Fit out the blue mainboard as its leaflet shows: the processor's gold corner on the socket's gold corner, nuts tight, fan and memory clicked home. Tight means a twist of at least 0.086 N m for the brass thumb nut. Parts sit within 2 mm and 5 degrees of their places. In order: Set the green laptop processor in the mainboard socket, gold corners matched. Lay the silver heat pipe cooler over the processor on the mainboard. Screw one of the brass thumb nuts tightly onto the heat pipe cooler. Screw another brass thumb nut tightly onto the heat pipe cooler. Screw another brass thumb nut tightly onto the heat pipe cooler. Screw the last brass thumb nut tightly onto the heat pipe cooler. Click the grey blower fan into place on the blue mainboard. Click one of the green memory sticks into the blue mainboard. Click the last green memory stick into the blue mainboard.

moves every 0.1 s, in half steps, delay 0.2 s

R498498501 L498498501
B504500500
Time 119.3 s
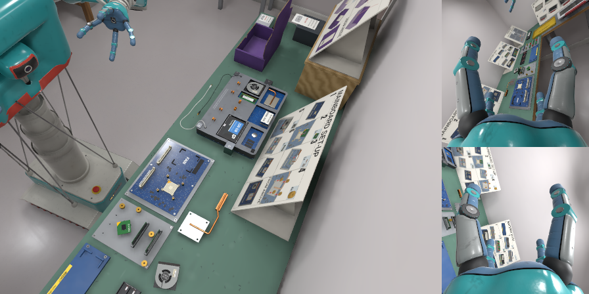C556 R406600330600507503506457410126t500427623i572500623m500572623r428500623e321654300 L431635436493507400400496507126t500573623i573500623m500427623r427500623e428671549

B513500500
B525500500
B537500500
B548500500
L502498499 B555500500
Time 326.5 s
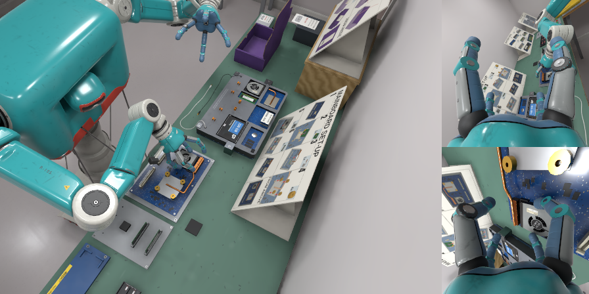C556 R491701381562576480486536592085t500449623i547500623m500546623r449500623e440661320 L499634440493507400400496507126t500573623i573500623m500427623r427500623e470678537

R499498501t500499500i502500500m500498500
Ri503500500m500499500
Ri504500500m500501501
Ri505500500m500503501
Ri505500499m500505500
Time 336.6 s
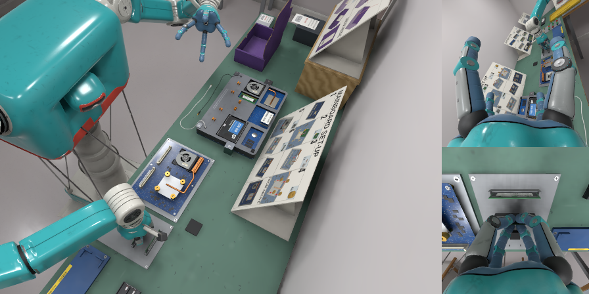C556 R458706321500600500405500468006t500491624i509500624m500511625r489500624e399640280 L499634440493507400400496507126t500573623i573500623m500427623r427500623e470678537

Rt500526478i465500464m500463464r538500464
R500486500t500525479
R501474501
R501470501r537500464
R499476501t500523482i467500469m500465468r535500468
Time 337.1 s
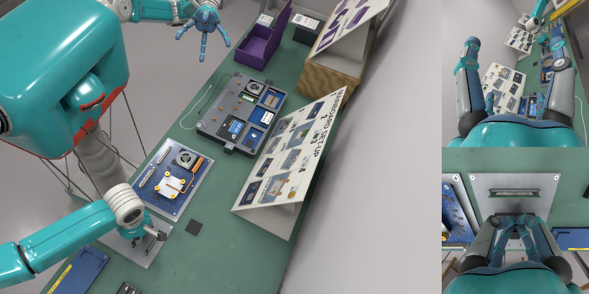C556 R458705321500600501405500468001t500494622i507500622m500508623r492500623e399640280 L499634440493507400400496507126t500573623i573500623m500427623r427500623e470678537

R497484500t500518488i473500478m500471478r529500478
hold
hold
Rt500518487
R500496500
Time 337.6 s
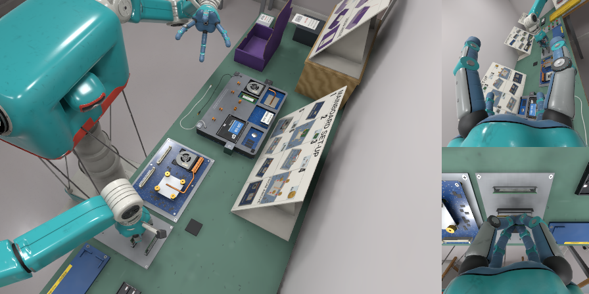C556 R458700321500600500405500468002t500493622i507500623m500508623r492500623e399638280 L499634440493507400400496507126t500573623i573500623m500427623r427500623e470678537

R500486500
R500472503
R500456511
R500446525
R507456558
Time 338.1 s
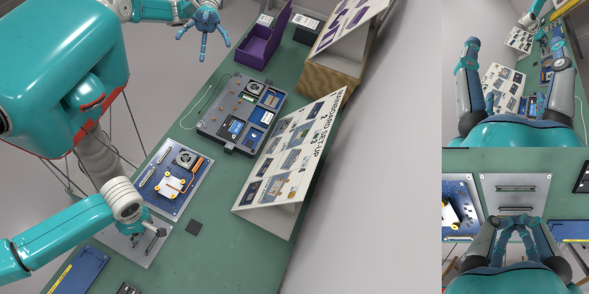C556 R459697321500600500405500468002t500493622i507500623m500508623r492500623e399637280 L499634440493507400400496507126t500573623i573500623m500427623r427500623e470678537

R512474589
R515486603e579500540
R517492608e582498548
R514496608
R514498608
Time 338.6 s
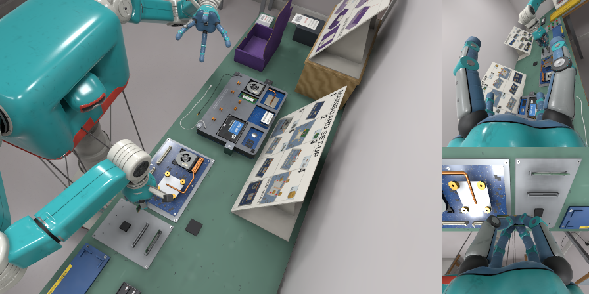C556 R462689342500600500405500468002t500493622i507500623m500508623r492500623e411634285 L499634440493507400400496507126t500573623i573500623m500427623r427500623e470678537

R515504606
R517504605501498499500
R514510605
R512516600
R511526585
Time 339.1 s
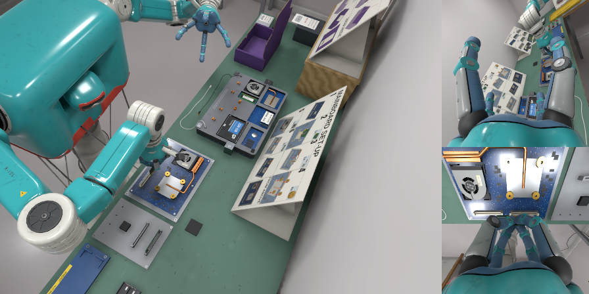C556 R466690371500600500405500468002t500493622i507500623m500508623r492500623e433636303 L499634440493507400400496507126t500573623i573500623m500427623r427500623e469677537

R508536559
R503534531
R500522508
R499512501
R499504499
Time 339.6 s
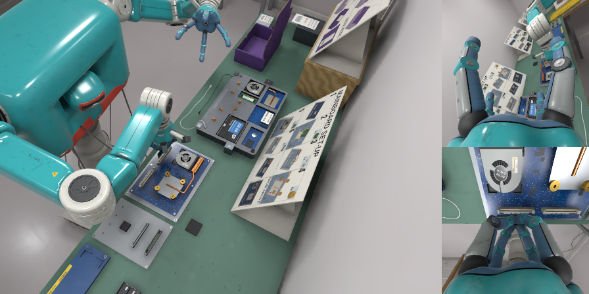C556 R469698387500600500405500468002t500493622i507500623m500508623r492500623e443641318 L499634440493507400400496507126t500573623i573500623m500427623r427500623e469677537

R499500499
hold
hold
hold
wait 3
R499500499497500503500
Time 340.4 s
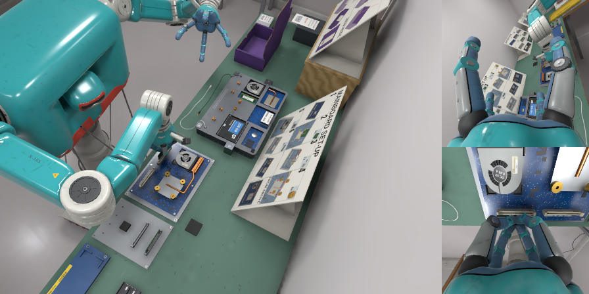C556 R469699387500600501405500468002t500493622i507500623m500508623r492500623e443642318 L499634440493507400400496507126t500573623i573500623m500427623r427500623e469677537

R497502497497498506500
R497504500499498504500i472500477m499471478
R499506499499500501500m499471478
R500506500m499471477
R499504501
R499504501
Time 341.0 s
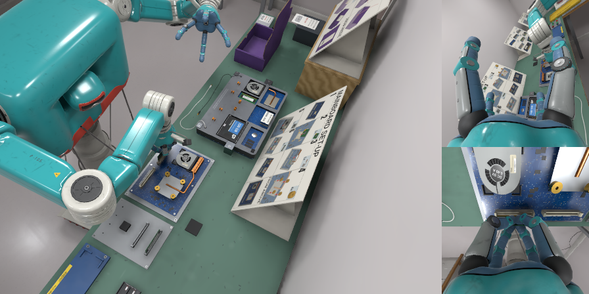C556 R468701387497600499406497467002t500493622i507500623m500508623r492500623e443643319 L499634440493507400400496507126t500573623i573500623m500427623r427500623e469677537

R497504500
R497506500
R499506501
R499508501m499471477
R499508501m499471477
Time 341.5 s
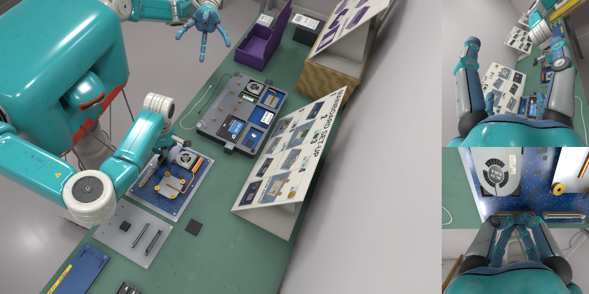C556 R468703387497600499406497467002t500493622i507500623m500508623r492500623e443644319 L499634440493507400400496507126t500573623i573500623m500427623r427500623e469677537

R497510500t500519486i471501474m499470475r530501475
R497516500t500521484i468500470m499467471r533500471
R499518499t499524481i465500466m499464467r535500467
R499520499t500525479i465500465m500463464r537500464
R497520500
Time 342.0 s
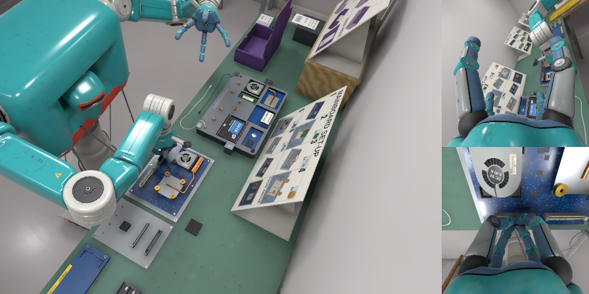C556 R469704387498600499406498467001t500493622i507500622m500508623r492500623e443645319 L499634440493507400400496507126t500573623i573500623m500427623r427500623e469677537

hold
R499512501
R499506501
R497500500
R497494500
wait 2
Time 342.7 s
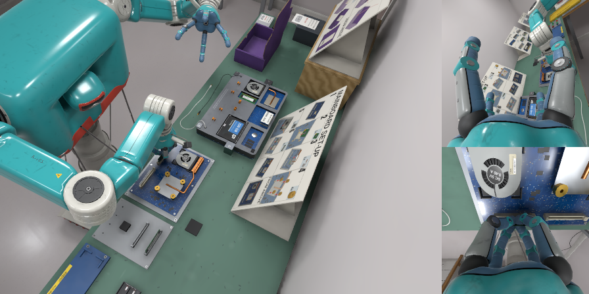C556 R469704387497600499406497467001t500494622i507500622m500508623r492500623e443645319 L499634440493507400400496507126t500573623i573500623m500427623r427500623e469677537

Rt500520485i471500475m500470475r530500475
R499496501t500507495i489500493m500488493r512500493
Rt500499500i501500500m500501500r499500500
R499494501t500498500i502500500m500502500r498500500
R499484501t500498500i503500500m500503500r497500500
R499472499t500501499i499500499m500499499r501500499
R497458489t500497499i504500499m500504499r496500499
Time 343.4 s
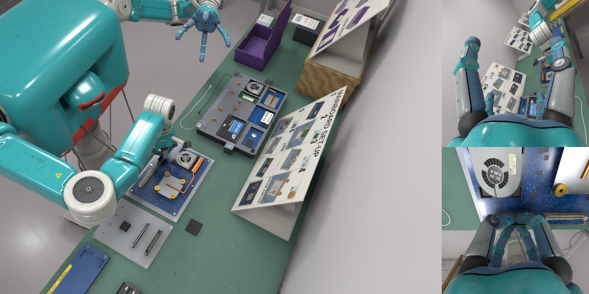C556 R468703387497600499406497467007t500491622i510500623m500511623r490500623e443645319 L499634440493507400400496507126t500573623i573500623m500427623r427500623e469677537

R499450473t500492500i509500500m500508500r492500500
R500454441t500491502r491500501
R499466414501502499500t500493501i507500501m500506501
R499476400t500496501
R499482397
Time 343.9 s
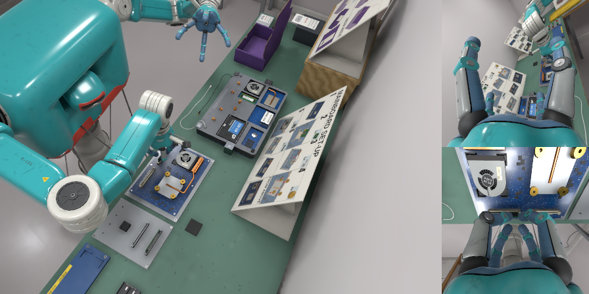C556 R469693377498600499405497467021t500483623i517500622m500517623r483500623e440638313 L499634440493507400400496507126t500573623i573500623m500427623r427500623e469677537

R499486397m500501500r499500500
R499488397499502499500
R500490395500502497500
R500492395
R497496395
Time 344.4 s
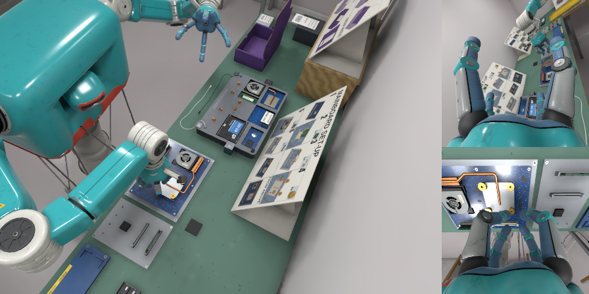C556 R469689349499600500405499469026t500480623i519500623m500519623r480500623e424635294 L499634440493507400400496507126t500573623i573500623m500427623r427500623e469677537

R497500398500502500500
R499504408
R500508424500502497500
R499510450
R497510475
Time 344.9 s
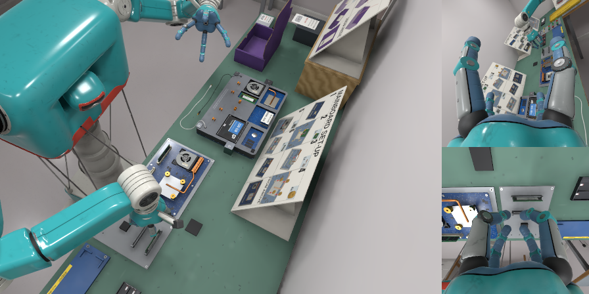C556 R469690322499600500405500470026t500480623i519500623m500519623r480500623e408634284 L499634440493507400400496507126t500573623i573500623m500427623r427500623e469677537

R499506490
R500502497
R500500500
hold
hold
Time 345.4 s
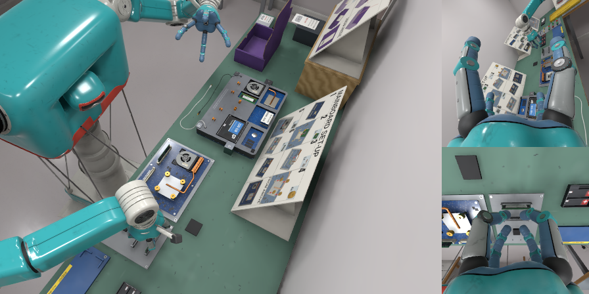C556 R469692317500600500405500470026t500480623i519500623m500519623r480500623e404635282 L499634440493507400400496507126t500573623i573500623m500427623r427500623e469677537

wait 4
R499514499500498500500
R499532496
R497544497500498500500
R499546499500496500500
R499540501
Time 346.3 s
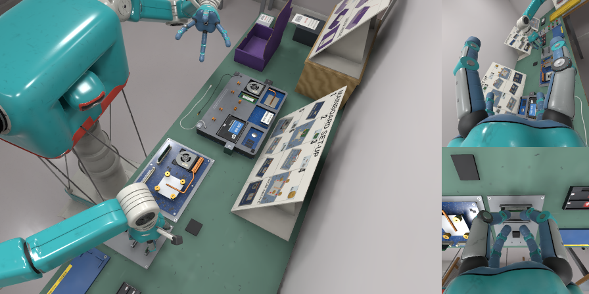C556 R469696316500600500405500469026t500480623i519500623m500519623r480500623e404637282 L499634440493507400400496507126t500573623i573500623m500427623r427500623e469677537

R497530500
R499516499
R499506499
hold
hold
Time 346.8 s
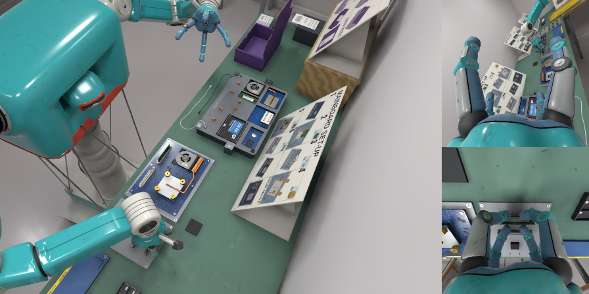C556 R468706316500600501405500468026t500480623i519500623m500519623r480500623e404642282 L499634440493507400400496507126t500573623i573500623m500427623r427500623e469677537

Rt500504500i497500500m500496500r505500500
Rt500505500i496500500m500495500
Rt500505500i496500500r506500500
Rt500505500i496500500m500495500r506500500
Rt500505500i496500500m500495500r506500500
Rt500505500i496500500m500495500r506500499
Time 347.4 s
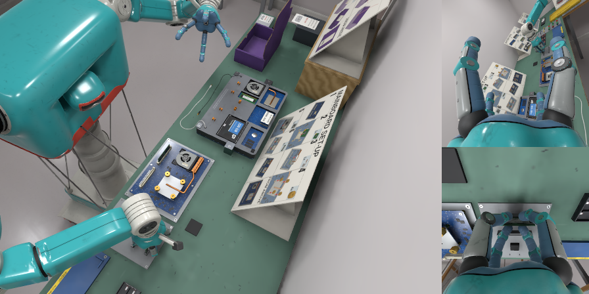C556 R468706316500600501405500468018t500485623i516500623m500516623r484500623e404642282 L499634440493507400400496507126t500573623i573500623m500427623r427500623e469677537

Rt500505500i495500500m500495500r506500499
Rt500505500i495500500m500494500r501500499
Rt500500499i495500500m500499499
Ri495500500
Rt500508496i492500495m500489494r510500495
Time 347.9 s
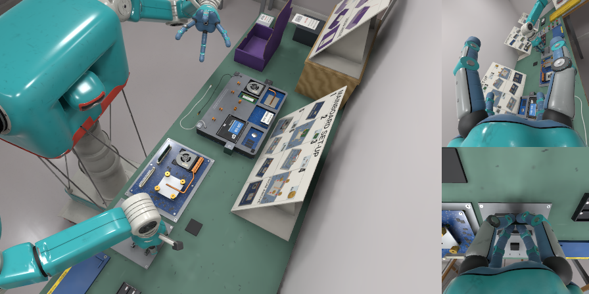C556 R468706316500600501405500468007t500491624i511500623m500511624r489500624e404642282 L499634440493507400400496507126t500573623i573500623m500427623r427500623e469677537

Rt500520489i477500484m500473483r526500484
Rt500528480i466500467m500462467r537500468
Rt500528477i464500464m500461463r537500465
R501496501i465500465r537500464
R501486501
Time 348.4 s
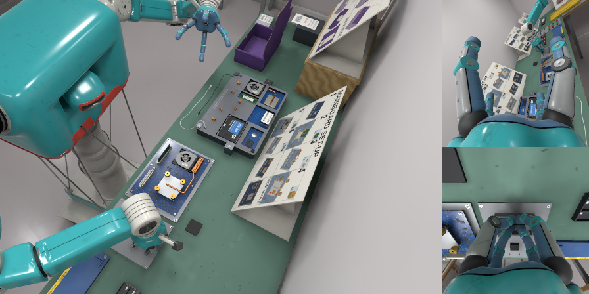C556 R468706316500600501405500468002t500493623i507500622m500508623r492500623e404642282 L499634440493507400400496507126t500573623i573500623m500427623r427500623e469677537

R500474500
R500468500
R500474500i466500466m500462462
R499484501
hold
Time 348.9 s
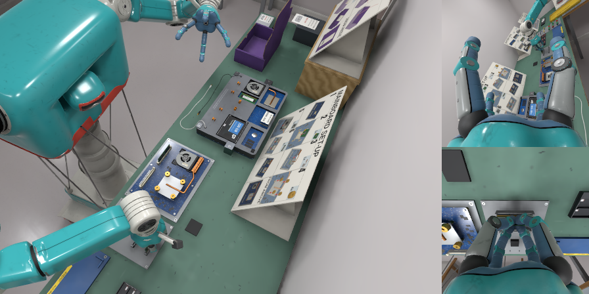C556 R468702316500600500405500468001t500494622i507500622m500508623r492500622e404640282 L499634440493507400400496507126t500573623i573500623m500427623r427500623e469677537

hold
hold
R500486500
R499470501
R499458504500490500500
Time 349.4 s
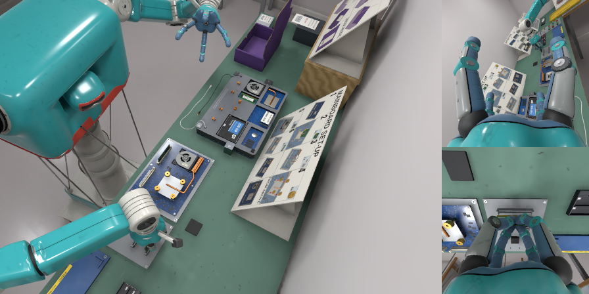C556 R468700316500600500405500468001t500494622i507500622m500508623r492500622e404639282 L499634440493507400400496507126t500573623i573500623m500427623r427500623e469677537

R496454510500476500500
R494460525500452500500i466501468e506474503
R490472541500428500500e511482506
R489482551500414500500
R487488555500410500500
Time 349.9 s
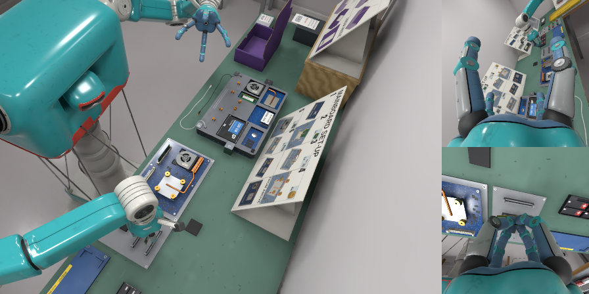C556 R468690320500600500417500444001t500494622i507500622m500508623r492500622e404634282 L499634440493507400400496507126t500573623i573500623m500427623r427500623e469677537

R487490558500410500500
R486494557500410500500
R486496557500410500500
R487498555500410500500
R487498555500408500500
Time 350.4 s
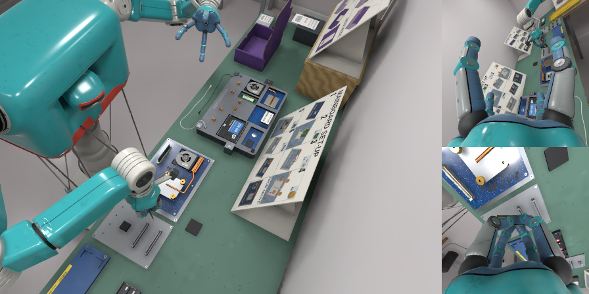C556 R464688335500600500488500401001t500494622i507500622m500508623r492500622e410634285 L499634440493507400400496507126t500573623i573500623m500427623r427500623e469677537

R487500555500408500500i466501467m501461461r536501464
R487502558501408499500
R486504557503410500500i466501468m501461461r536501464e531502523
R487506555500410500500i467501469m501461461r536501465
R487506555500410500500
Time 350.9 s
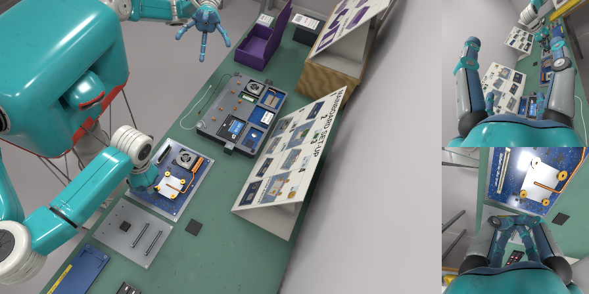C556 R461689350501600501568500427001t500494622i507500622m500508623r492500622e418636289 L499634440493507400400496507126t500573623i573500623m500427623r427500623e469677537

R487510552500410500500
R489516548500410500500t501527477i466501468m501461461r536501464
R491524537500416500500
R493530524501428501500t501527477i467501469m501461461r536501465
R496528510501454501500t501527477i467501469m501461461r536501464
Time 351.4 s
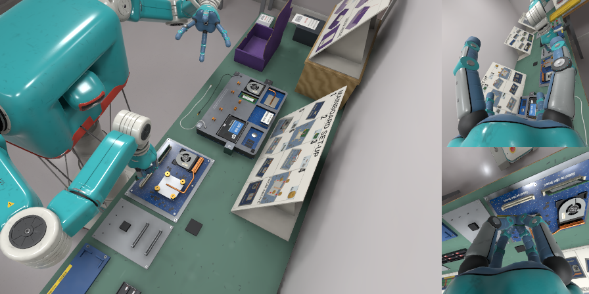C556 R458693364500600501600500503001t500494622i507500622m500508623r492500622e427638297 L499634440493507400400496507126t500573623i573500623m500427623r427500623e469677537

R497520503501480499500t501527477i467501469m501461460r536501464
R499510501501494499500t501527477i467501469m501461460r536501464
R500504500500498500500t501527477i467501469m501461460r536501464
Rt501527477i467501469m501461460r536501464
Rt501527477i467501469m501461460r536501464
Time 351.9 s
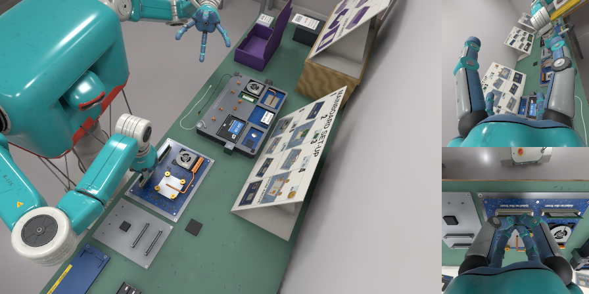C556 R458699366500600502595500532001t500494622i507500622m500508623r492500622e428642298 L499634440493507400400496507126t500573623i573500623m500427623r427500623e469677537

Rt501527477i467501470m501461461r536501465
Rt501527477i467501470m502461461r536501465
Rt501527477i467501469m502461460r536501464
Rt501527477i467502469m502461460r536501464
Rt501527477i467502470m502461460r536501464
Rt501527477i467502470m502461460r536501464
Rt501527477i467502470m502461460r536501464
Rt501527477i467502470m502461460r536501464
R497498500499500499500t501527477i467502470m502461460r536502464
R497502500499500496500t501527477i467502471m502461460r536502465
R497506500500500492500t501527477i467502471m502461460r536502465
R497506500t501527477i467502471m502461460r536502465
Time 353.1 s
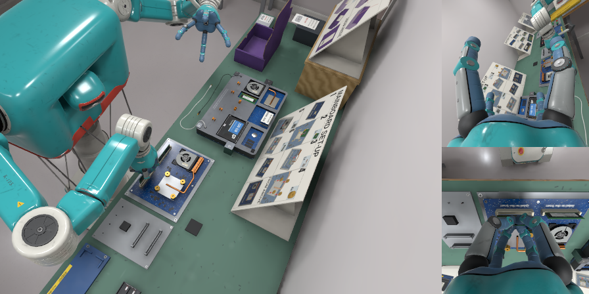C556 R458699366500600501595499532001t500494622i507500622m500508623r492500622e428642298 L499634440493507400400496507126t500573623i573500623m500427623r427500623e469677537

R497504500500500497500t501527477i467502470m502461459r536502464
R500504500t501527476i467502470m502461459r536502464
R500506500t501527477i467502471m502461460r536502465
R497506500t501527477i468502471m502461460r536502465
R497504500t501527477i467502471m502461459r536502465
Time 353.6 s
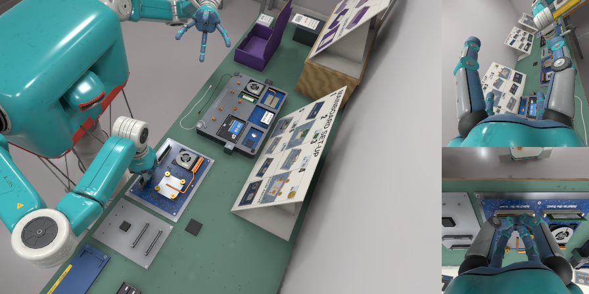C556 R458701366504600501595496532001t500494622i507500622m500508623r492500622e428643298 L499634440493507400400496507126t500573623i573500623m500427623r427500623e469677537

R499504501t501527477i467502470m502461459r536502464
R499508501t501527477i467502471m502461459r536502465
R497508500t501527477i468502472m502461459r536502465
R497508500t501527477i468502472m502461459r536502465
R497512500t501527477i468502472m502461459r536502465
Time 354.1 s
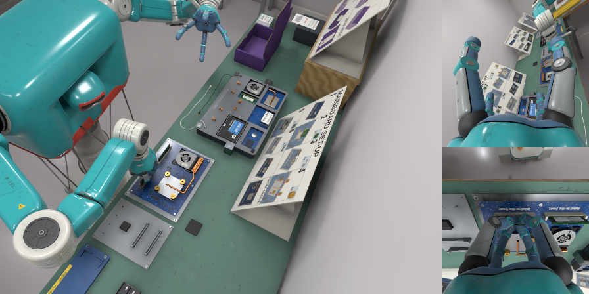C556 R457703366504600501595496532001t500494622i507500622m500508623r492500622e427645298 L499634440493507400400496507126t500573623i573500623m500427623r427500623e469677537

R499516499t501527477i468502472m502461459r536502465
R499520499t500527478i465500465m500462463
R497522500499500501500
hold
hold
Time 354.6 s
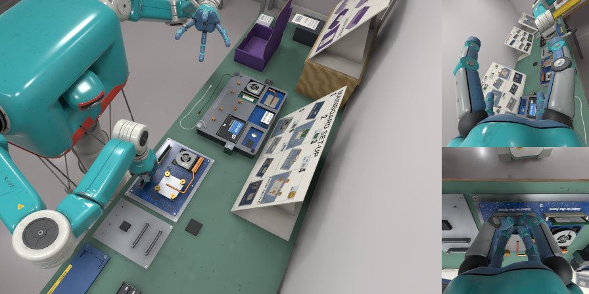C556 R457704366505600501595495532001t500494622i507500622m500508623r492500622e427645298 L499634440493507400400496507126t500573623i573500623m500427623r427500623e469677537

R499514499
R499506499
R497500500
R497496500
hold
R497494500
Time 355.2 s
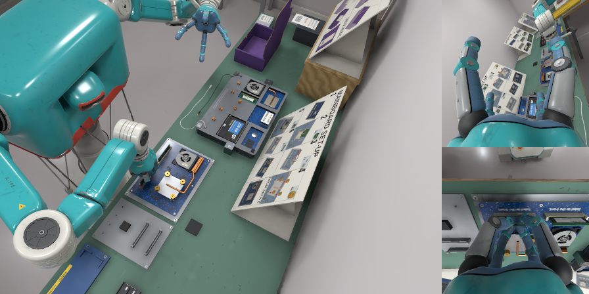C556 R457704366504600501595496532001t500494622i507500622m500508623r492500622e427645298 L499634440493507400400496507126t500573623i573500623m500427623r427500623e469677537

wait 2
R497496500t500515490i479500485m500477484r522500485
Rt500501500i499500500m500499500r501500500
Rt500499500i501500500m500501500r499500500
Rt500498500i503500500m500502500r497500500
R497488500t500497499i503500499m500503499r497500499
R497474500t500501499i499500499m500498499r502500499
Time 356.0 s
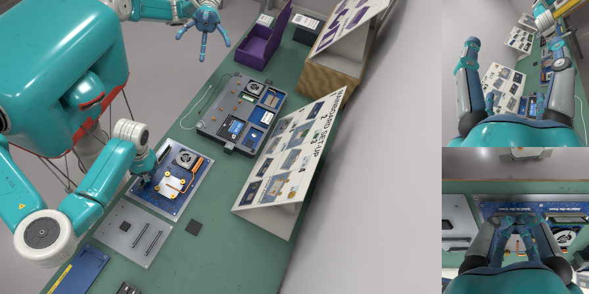C556 R457703366504600501595496532005t500492623i509500623m500510624r490500623e428645298 L499634440493507400400496507126t500573623i573500623m500427623r427500623e469677537

R499456501t500493499i507500500m500507499r494500499
R501444499500500497500t500484501i516500501m500515500r485500501
R506434486499500487500t500479501i521500501m500520500r480500501
R507434470494500477500t500484501
R511438455493500470500
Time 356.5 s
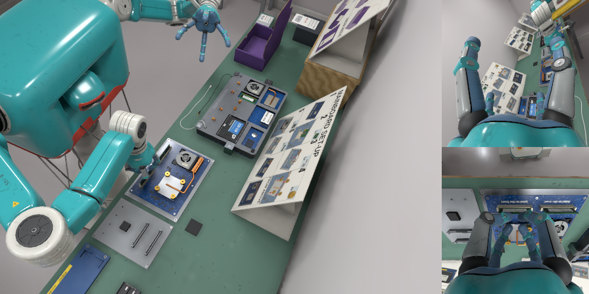C556 R458694365506600500595494532025t500481623i518500623m500519623r481500623e428640297 L499634440493507400400496507126t500573623i573500623m500427623r427500623e469677537

R516444445493500467500
R516450439492500469500
R517452438492502469500
R519456436493502467500
R517462435493500467500
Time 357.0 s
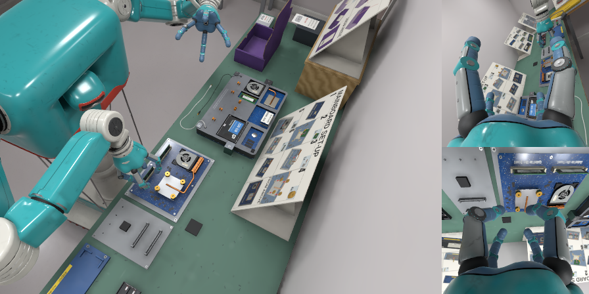C556 R462678351533594494590470533049t500469623i531500623m500531623r469500623e416630289 L499634440493507400400496507126t500573623i573500623m500427623r427500623e469677537

R516472439493500467500
R513482448492500469500
R509496463493500479500
R506504480496500487500
R503506492499500493500
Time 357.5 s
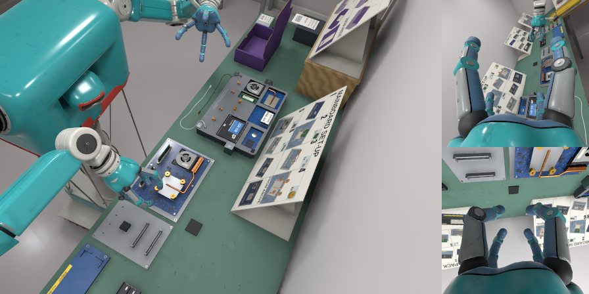C556 R467671335559580488578448535050t500468623i531500623m500531623r469500623e398627280 L499634440493507400400496507126t500573623i573500623m500427623r427500623e469677537

hold
hold
R499498501
hold
hold
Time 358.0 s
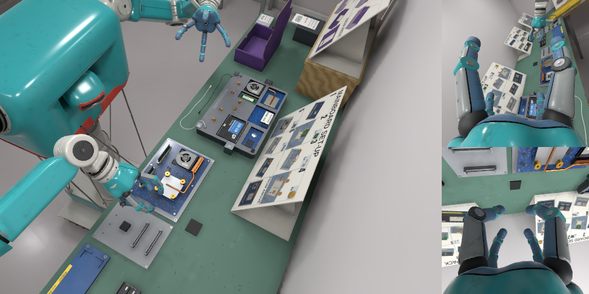C556 R468672333563577487575445536050t500468623i531500623m500531623r469500623e395628279 L499634440493507400400496507126t500573623i573500623m500427623r427500623e469677537

hold
hold
hold
hold
hold
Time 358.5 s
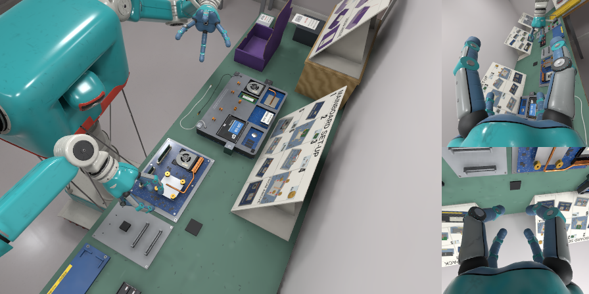C556 R468672333562577487575445536050t500468623i531500623m500531623r469500623e395628279 L499634440493507400400496507126t500573623i573500623m500427623r427500623e469677537

done
